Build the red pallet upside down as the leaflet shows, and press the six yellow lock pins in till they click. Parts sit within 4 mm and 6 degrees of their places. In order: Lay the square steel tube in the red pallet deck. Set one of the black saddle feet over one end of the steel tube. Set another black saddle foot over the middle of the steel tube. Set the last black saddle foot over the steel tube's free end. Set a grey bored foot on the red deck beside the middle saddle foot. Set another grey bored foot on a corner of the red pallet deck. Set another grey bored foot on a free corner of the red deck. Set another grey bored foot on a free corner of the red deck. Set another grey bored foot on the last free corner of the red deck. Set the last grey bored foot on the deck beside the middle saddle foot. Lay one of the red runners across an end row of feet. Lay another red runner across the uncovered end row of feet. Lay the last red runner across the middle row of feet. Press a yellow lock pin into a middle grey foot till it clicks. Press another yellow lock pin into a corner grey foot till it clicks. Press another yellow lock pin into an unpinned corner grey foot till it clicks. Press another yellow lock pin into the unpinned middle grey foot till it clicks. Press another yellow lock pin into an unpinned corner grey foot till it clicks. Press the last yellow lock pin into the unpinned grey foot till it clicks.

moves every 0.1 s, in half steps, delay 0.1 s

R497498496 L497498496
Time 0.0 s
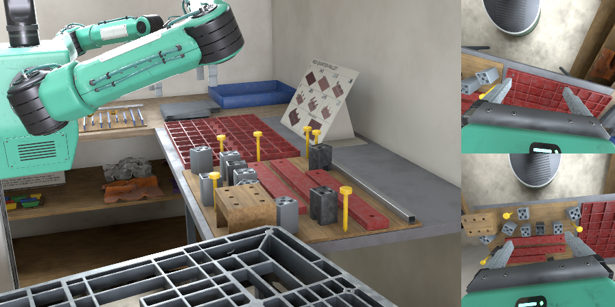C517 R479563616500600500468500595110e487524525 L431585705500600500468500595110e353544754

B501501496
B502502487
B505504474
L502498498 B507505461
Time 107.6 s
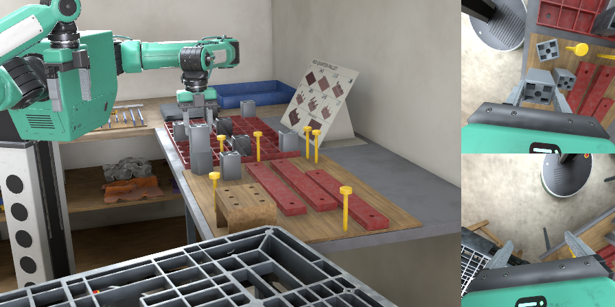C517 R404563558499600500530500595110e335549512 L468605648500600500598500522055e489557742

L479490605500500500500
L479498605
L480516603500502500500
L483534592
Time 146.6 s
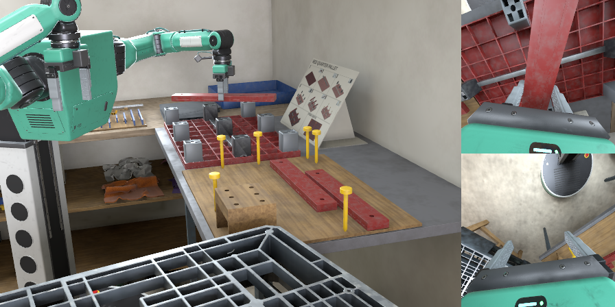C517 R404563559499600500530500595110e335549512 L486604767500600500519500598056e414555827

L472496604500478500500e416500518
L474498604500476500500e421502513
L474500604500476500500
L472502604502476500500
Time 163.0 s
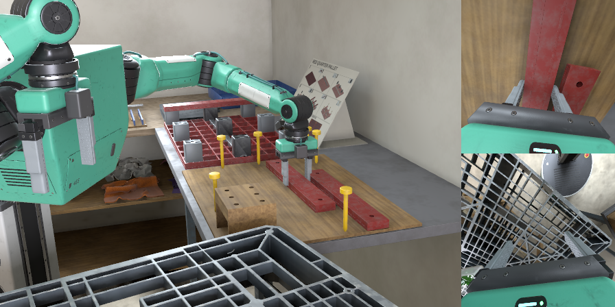C517 R436563432499600500529500596110e367548385 L539639622500600500597500523055e475564687

L498420500e495480505
L496402501
L495396505
L490406514500498500500
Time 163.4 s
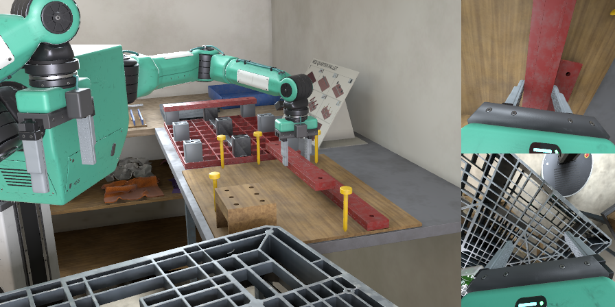C517 R436563432499600500529500596110e367548385 L539620622500600500597500523055e472560689

L483428531500488500500
L473448547500476500500
L470464552500468500500
L470474552500466500500
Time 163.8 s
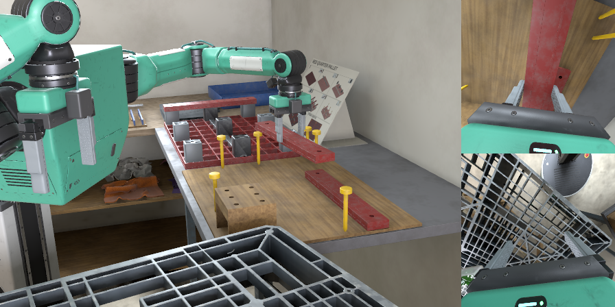C517 R436563432499600500529500596110e367548385 L534608631500600500592500539055e464557693

L470480552500464500500
L470484552500464500500
L470488552500464500500
L470490552500466500500
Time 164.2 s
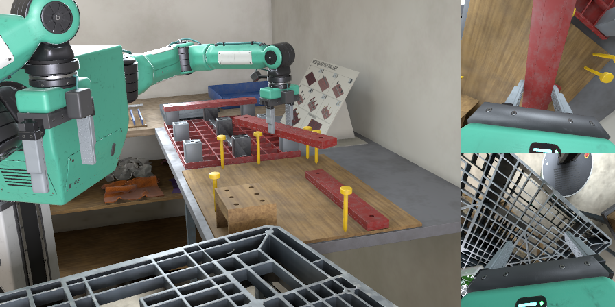C517 R436563432499600500529500596110e367548385 L528605643501600500578500563055e452556698

L470492552500466500500
L470492552500464500500
L470494552500464500500
L470494552500466500500
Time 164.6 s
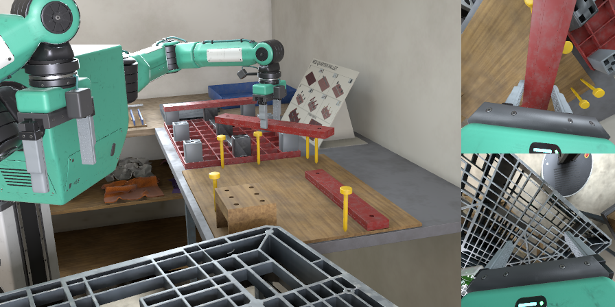C517 R436563432499600500529500596110e367548385 L522604654501600500558500581055e441555701

L470496552500466502500e455500509
L470496550500466502500e457504507
L470496550502466500500
L470498552502464500500
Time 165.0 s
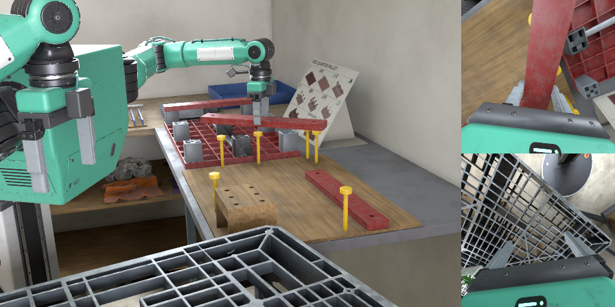C517 R436563432499600500529500596110e367548385 L516604666500600500535500594055e430554703

L470500552500464500500
L470500552500466500500
L470502552500466500500
L470504550500464500500
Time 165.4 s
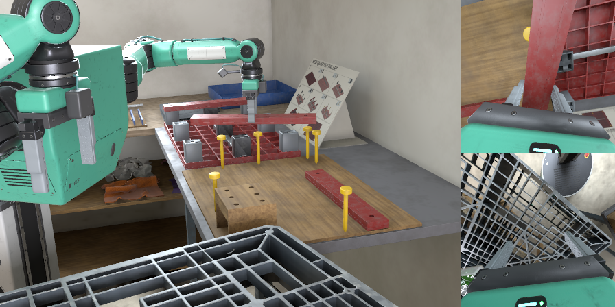C517 R436563432499600500529500596110e367548385 L510605677500600500508500600055e420553703

L470506550502464500500e461500498
L470510552502466500500e459502499
L470522554500474500500e463504498
L470534550500484500500
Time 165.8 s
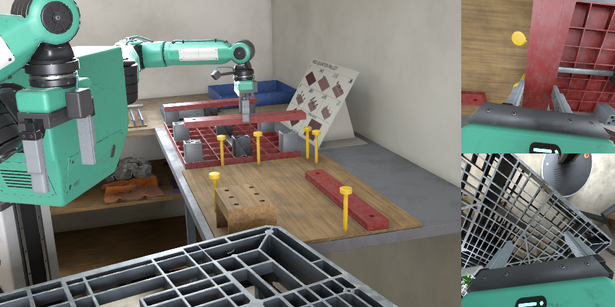C517 R436563432499600500529500596110e367548385 L504609689500600500483500599055e411553702

L477540534500492500500
L490536514
L496524503
L498512498
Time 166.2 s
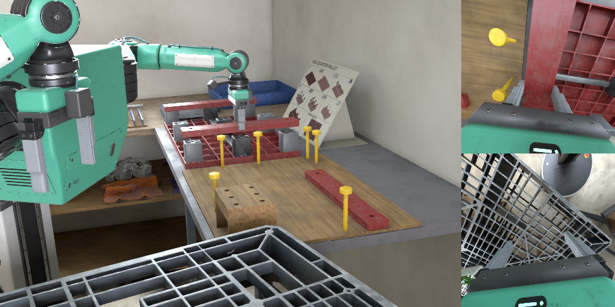C517 R436563432499600500529500596110e367548385 L501617694500600500480500598055e408553702

L498506498
L498502498
hold
hold
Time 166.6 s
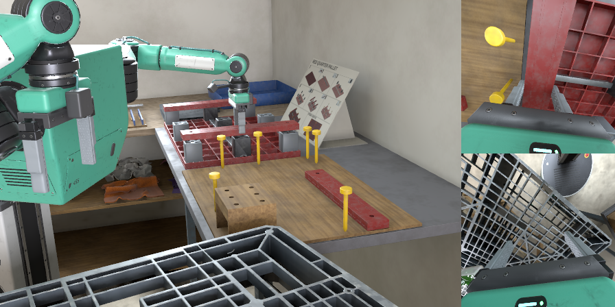C517 R436563432499600500529500596110e367548385 L501618693500600500480500598055e408553702

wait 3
L496496499
hold
L498496498
hold
hold
L494498503493500495500
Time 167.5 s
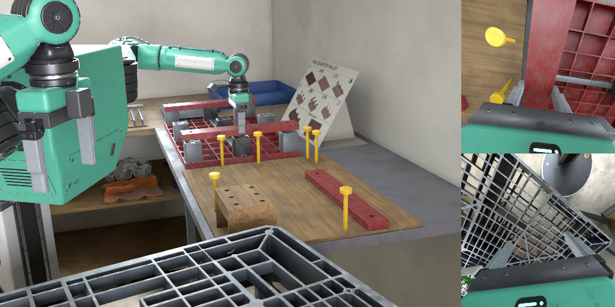C517 R436563432499600500529500596110e367548385 L501618693500600500480500598055e408553702

L493498505487498492500
L493498505483498493500
L494500503485500492500
L498504500491500495500
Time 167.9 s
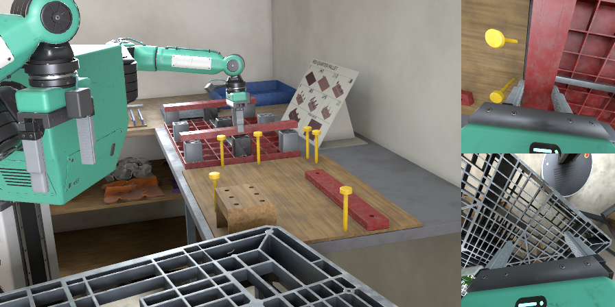C517 R436563432499600500529500596110e367548385 L500619694505599489479512597055e404554702

L500508500
L506506499
L510500500
L506500501498500502500
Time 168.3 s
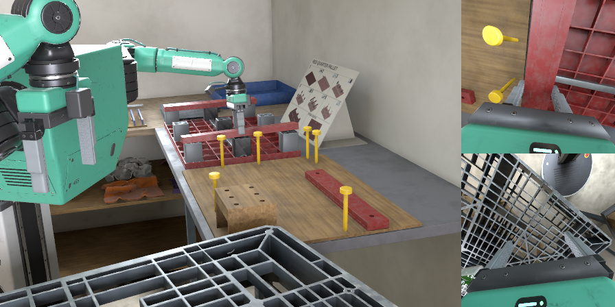C517 R436563432499600500529500596110e367548385 L502621694506599488479513597055e406554702

L500502500
L499502494500500502500
L498500488502500502500
L498500490512500502500e506502501
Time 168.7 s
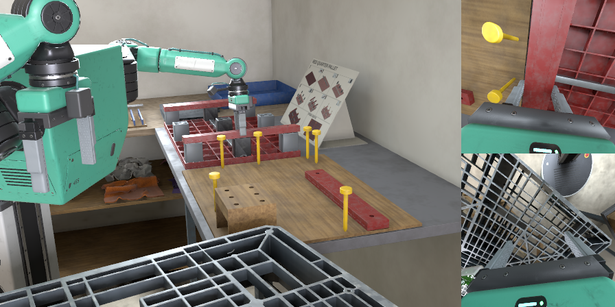C517 R436563432499600500529500596110e367548385 L502622693503599487479513597055e407554702

L499502496521500503500
L498504498517500503500
L496504503511500502500
hold
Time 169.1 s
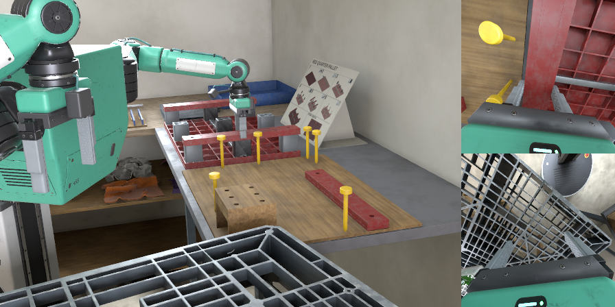C517 R436563432499600500529500596110e367548385 L502623693501600500479500598055e410553702

hold
hold
L496504501502500500512
hold
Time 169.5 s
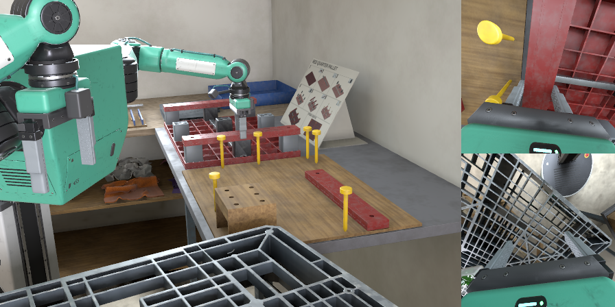C517 R436563432499600500529500596110e367548385 L502623693500600500479500598067e410553702

hold
hold
L498484500
L498464500
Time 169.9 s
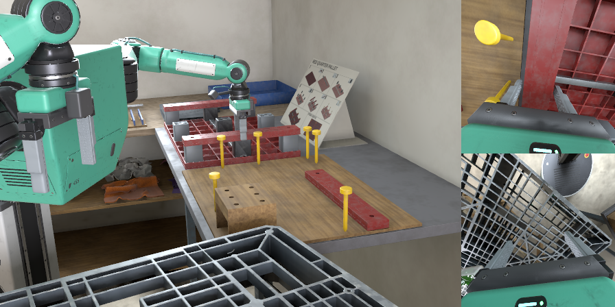C517 R436563432499600500529500596110e367548385 L502623693501600501479499598067e409553702

L504450487500502500500
L517446469500508500500
L532456448500516500500
L544470432500528500500e556512505
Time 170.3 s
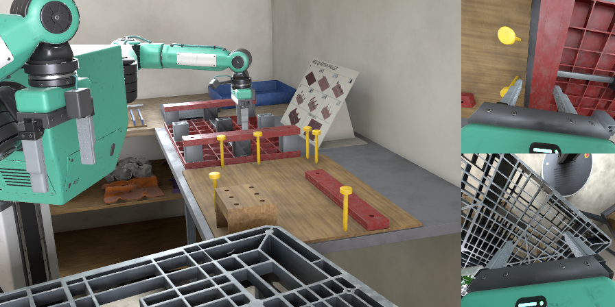C517 R436563432499600500529500596110e367548385 L506612687501600501485499599067e413553703

L548480423500534500503
L548488421498538500500
L546494422498538500500
L548494421500536500500
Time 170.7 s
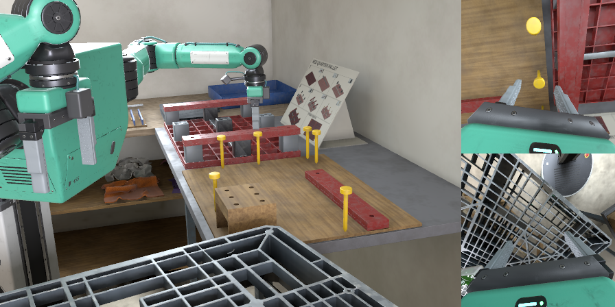C517 R436563432499600500529500596110e367548385 L517610670500600500513500599070e428554703

L548496421500536500500
L548500423500536500500
L546502423500536498500
L546502423500536498500
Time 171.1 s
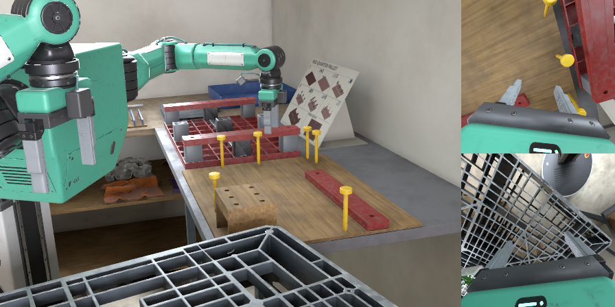C517 R436563432499600500529500596110e367548385 L528610653500600500540499592070e446555700

L548502423500536500500
L548502421500538500500
L548504421500538500500
L548504423500536500500
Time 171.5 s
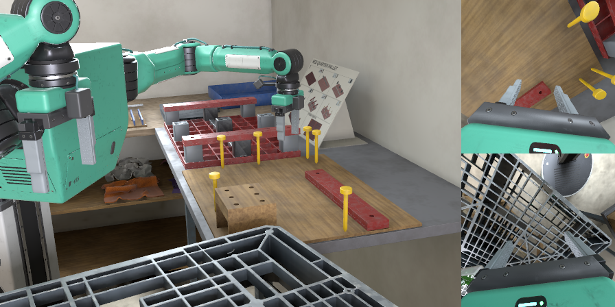C517 R436563432499600500529500596110e367548385 L538611636500600501564500577070e464556693

L548504421500536500500
L548504423500536498500
L546508423498536498500
L546510423498536500500
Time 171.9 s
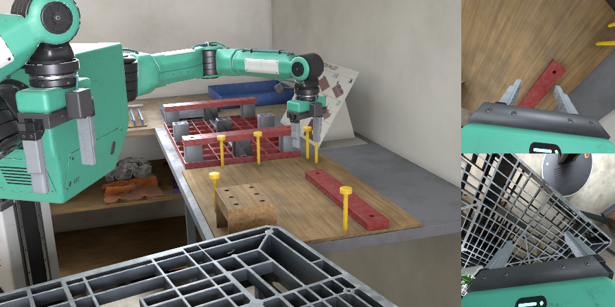C517 R436563432499600500529500596110e367548385 L550612618500600500583500556070e481559683

L546512423500536500500
L548516423500536498500e569502436
L547522425500534498500e562504435
L545528428500528498500
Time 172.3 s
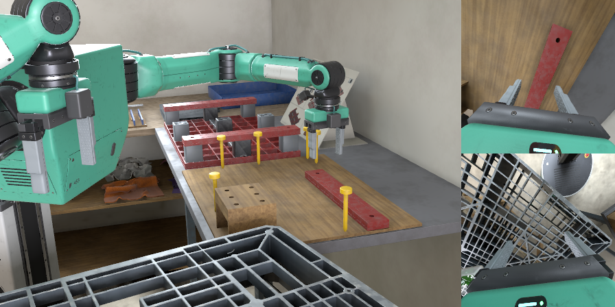C517 R436563432499600500529500596110e367548385 L560616601500600500595500532070e495560669

L535536442500518498500
L521540466500508500500
L508532487
L500520498
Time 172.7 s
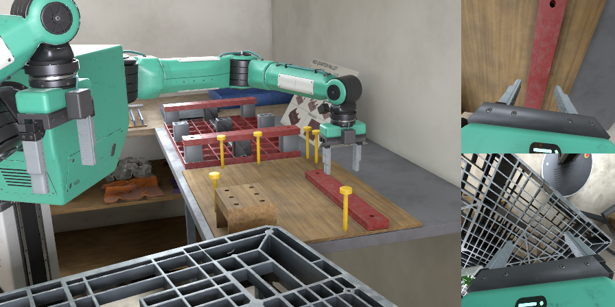C517 R436563431499600500529500596110e367548385 L566624592500600500597500523070e502564661

L498510502
L498504502
L500504500
hold
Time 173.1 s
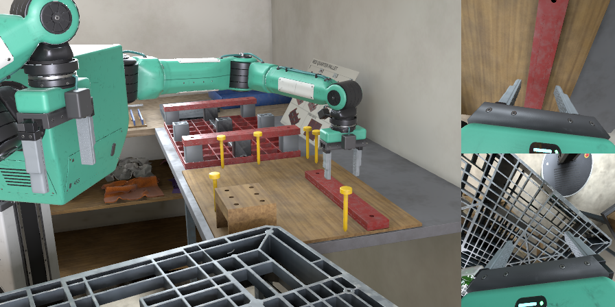C517 R436563432500600500529500596110e367548385 L566626592500600500597500524070e502565661

hold
hold
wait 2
L499498504
hold
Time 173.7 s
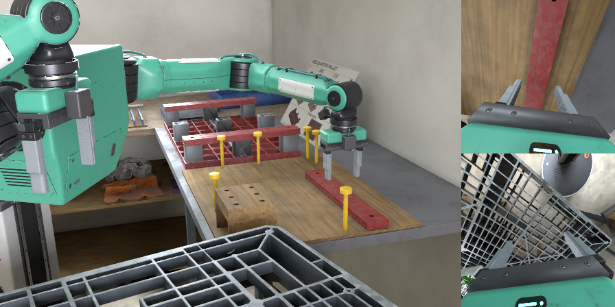C517 R436563432499600500529500596110e367548385 L566627592500600500597500524070e502565661

hold
hold
L498518500
L498538500
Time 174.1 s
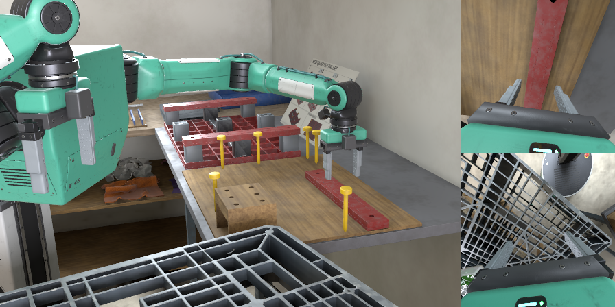C517 R436563432499600500529500596110e367548385 L566628593500600500597500524070e502565661

L498550500
L498552500
L498542500e505512491
L498528500
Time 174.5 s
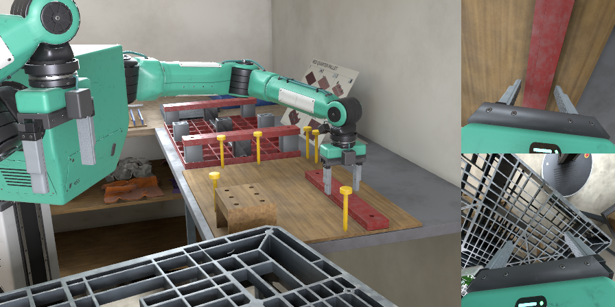C517 R436563432499600500529500596110e367548385 L566639592500600500597500524070e502569660

L498514500
hold
L498498502
L498498502500500500460
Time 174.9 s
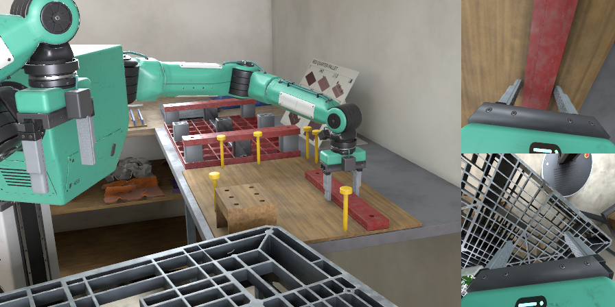C517 R436563432499600500529500596110e367548385 L566641592500600500597500524070e502570659

L498498500500500500460
L498498500500500500460
L498498500500500498490
L498498500500500498490
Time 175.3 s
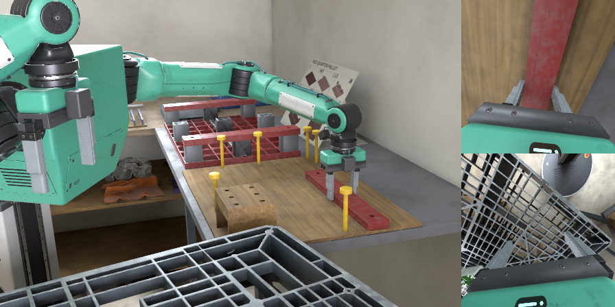C517 R436563432499600500529500596110e367548385 L566641593500600500597500524056e502570660

L498498500500500500490
hold
hold
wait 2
L498474502
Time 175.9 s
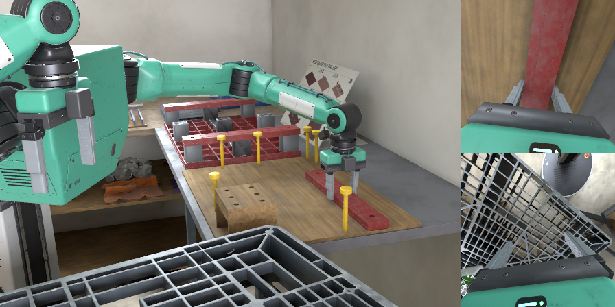C517 R436563432499600500529500596110e367548385 L566641592500600500597500524056e502570659

L497446505
L489418518500498500500
L480406536500494500500
L471412557500488500500
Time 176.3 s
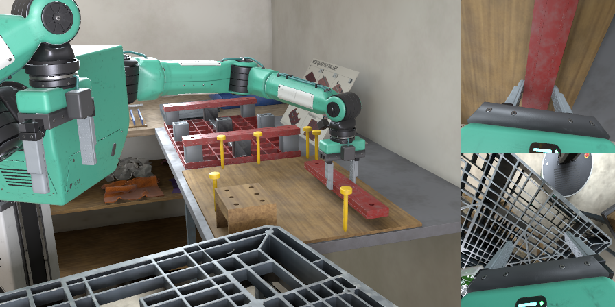C517 R436563431499600500529500596110e367548385 L565629595500600501597500525056e499565664

L462426575500480500500e453468558
L458444588500476500500e442472564
L453458595500474500500
L451468597500474500500
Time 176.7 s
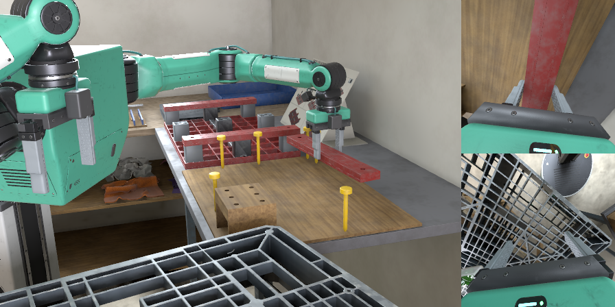C517 R436563432499600500529500596110e367548385 L557614612501600501592499539056e486559679

L451474597498472500500
L451480599500472502500
L449486600500472502500
L449490598500472500500
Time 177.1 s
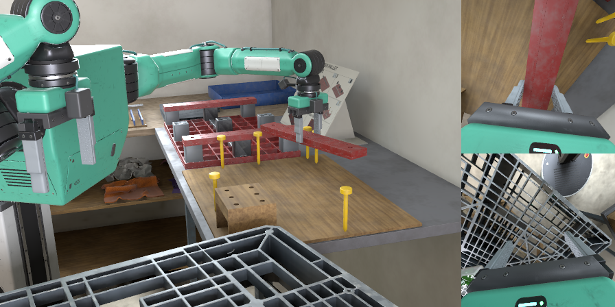C517 R436563432499600500529500596110e367548385 L546610634500600500582500558056e468558691

L450492601500472500500
L449492600500472500500
L449492600500472500500
L451492599502472500500
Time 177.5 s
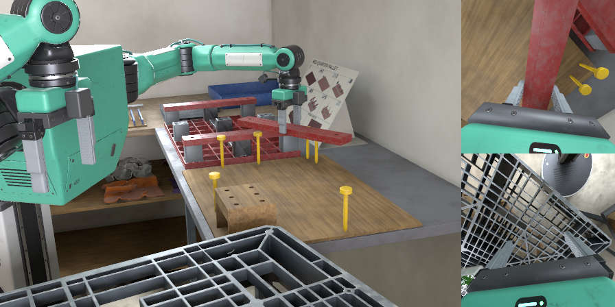C517 R436563432499600500529500596110e367548385 L536609656500600500567500574056e449556699

L451492599502472500500
L449492600500472500500e428496516
L447492600500472500500e431500511
L449492598500472500500e437502508
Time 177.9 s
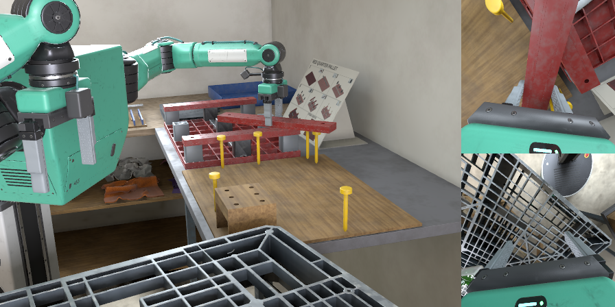C517 R436563432499600500529500596110e367548385 L525608678501600500549500587056e432555702

L449492600500472502500
L451492599500472500500
L451490597502472500500
L449490598502472500500
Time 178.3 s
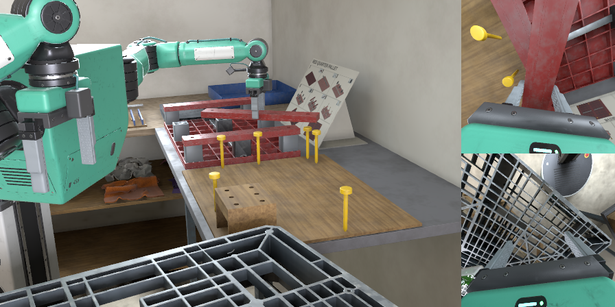C517 R436563432499600500529500596110e367548385 L515607701500600500529500596056e419554703

L449492598500472500500
L449494600500472500500e465500498
L449496600502472500500e473502498
L451496597502472500500e482502499
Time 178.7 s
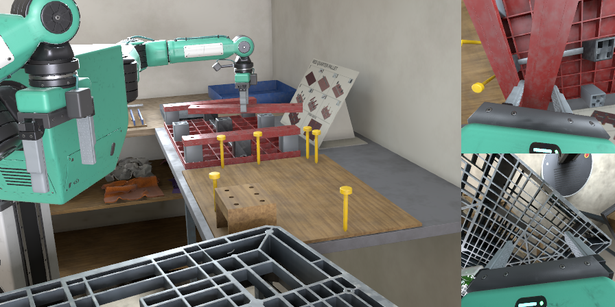C517 R436563432499600500529500596110e367548385 L504606723500600500508500600056e412554703

L449498598500472500500e486498498
L449504600500472500500e494498499
L451510597502474500500e502502502
L454520591502478500500e506506501
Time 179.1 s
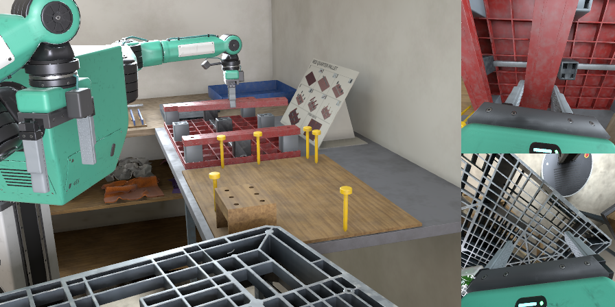C517 R436563432499600500529500596110e367548385 L493607745500600499487501599056e410554702

L460532576502484500500
L474538549
L489536520
L496524503
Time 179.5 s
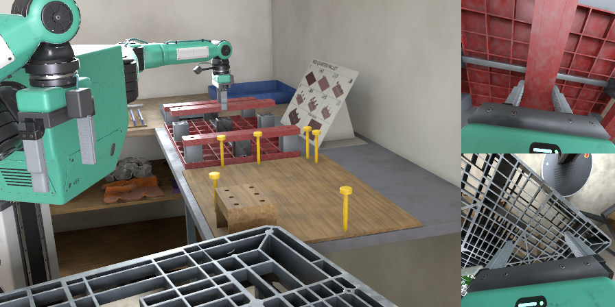C517 R436563432499600500529500596110e367548385 L486615759500600500477500597056e412556703

L498512498
L498504498
L498502498
hold
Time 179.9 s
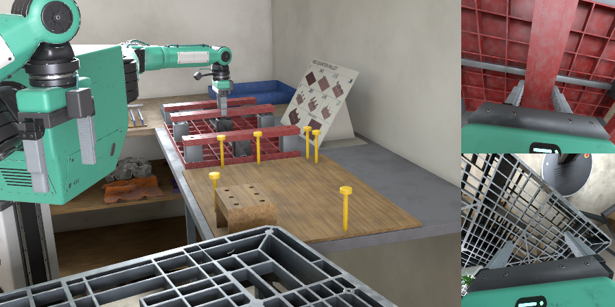C517 R436563432499600500529500596110e367548385 L486619759500600500478500597056e412556703

hold
L498496498
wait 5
L497494494
hold
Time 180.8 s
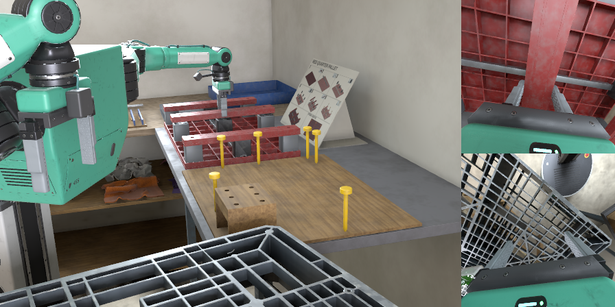C517 R436563432499600500529500596110e367548385 L486619759500600500478500597056e412556703

hold
hold
L497496494514500502500
L496496490529500503500
